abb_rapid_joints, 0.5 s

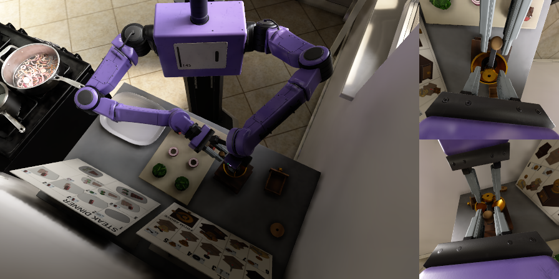R joints 74 42 90 122 -154 -37 -108, 497 66 142, 57 76 -31, 80 -60 1, 25. L joints 120 27 62 88 89 94 -106, 537 115 151, 0 0 -100, -77 64 0, 38. Torso joints 790. Base. Camera 836 21 1074, -40 0 -92, 3 100 -1
T_ROB_R: MoveAbsJ [74.4,41.8,90.2,122.5,-153.9,-36.8,-107.6], vmax, fine, tool0;
T_ROB_R: g_MoveTo 25.1;
T_ROB_L: MoveAbsJ [119.8,27.4,61.6,88.4,88.7,94.1,-106.2], vmax, fine, tool0;
T_ROB_L: g_MoveTo 37.8;
Set_torso [790.0];
Set_base [0.0,0.0,0.0];

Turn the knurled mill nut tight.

T_ROB_R: MoveAbsJ [74.3,41.8,90.2,122.4,-154.1,-36.8,-107.6], vmax, fine, tool0;
T_ROB_L: MoveAbsJ [120.4,27.4,60.6,88.8,89.9,92.8,-34.5], vmax, fine, tool0;
Set_base [0.1,0.0,0.0];
